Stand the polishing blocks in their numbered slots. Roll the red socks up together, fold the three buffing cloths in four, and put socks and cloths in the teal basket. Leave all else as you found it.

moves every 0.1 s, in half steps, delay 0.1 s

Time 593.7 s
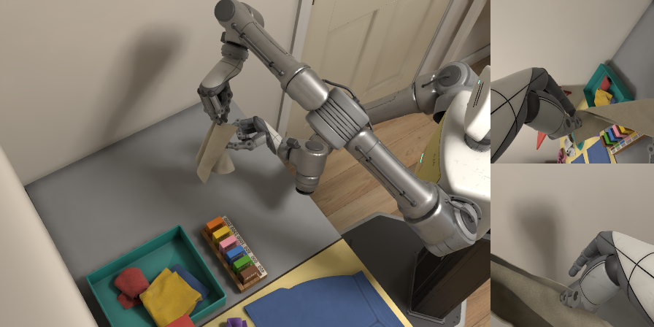C559 R509830469404521484483500599016t515528634i516573635m507547580r489544571e595871511 L503789455524584451579512560000t518455633i518442634m507451567r489454560e564745425

Lt501487495
Lt501487495
Lt501487495
Lt501487495
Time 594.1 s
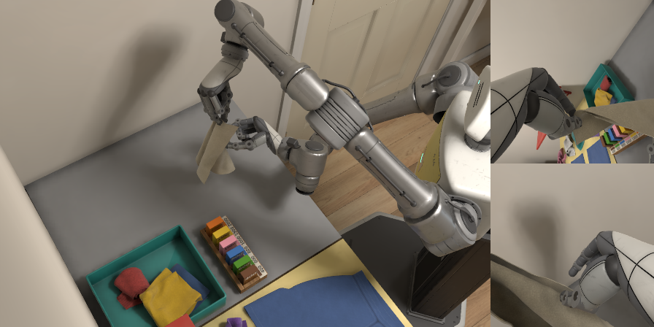C559 R509830469404521484483500599016t515528634i516573635m507547580r489544571e595871511 L503789455524584451579512560000t518455633i518442634m507451567r489454560e564745425

Lt501487495
Lt501487495
Lt501487495
Rt500501500 Lt501487495
R499500498t500503500i500498500 Lt501487495
R499500496t501508499i501493499m500500498r500500498 Lt501487495
R498500494t500501500i500499500m500501500r499500500 Lt501487495
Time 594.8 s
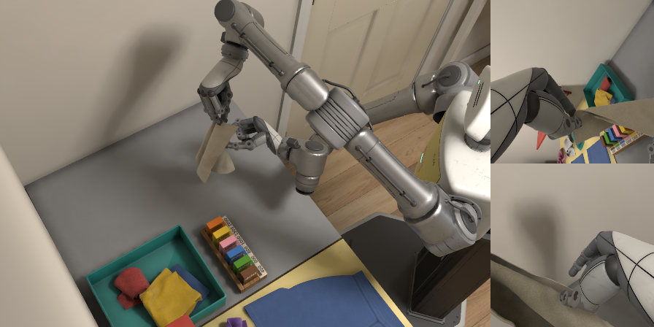C559 R508830468404521484483500599014t515529634i516573635m507547580r489544571e595871511 L503789455524584451579512560000t518455633i518442634m507451567r489454560e564745425

R496500495t500501500i500499500m500501500r499500500 Lt501487495
R496500495t500506499i500494499m500500499r500500499 Lt501487495
R497498497t500501500i499499500m500500501r501500500 Lt501487495
R497498497i500500501 Lt501487495
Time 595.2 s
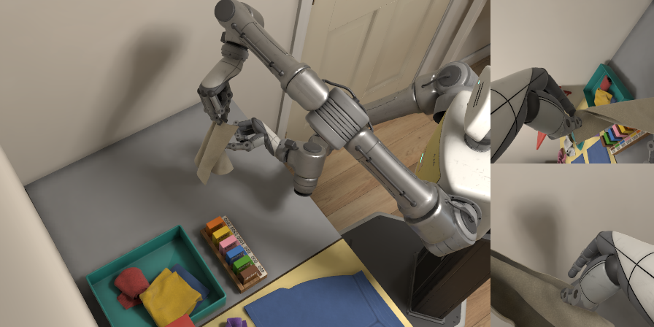C559 R507831468404521484483500599008t516534634i517568635m507547579r489544571e595871510 L503789455524584451579512560000t518455633i518442634m507451567r489454560e564745425

Rt500502500i500498500m499500500 Lt501487495
R501498497t500498500i500501500m499500500r500500501 Lt501487495
Rt500502501i500498500 Lt501487495
Rt500502500i500497500 Lt501487495
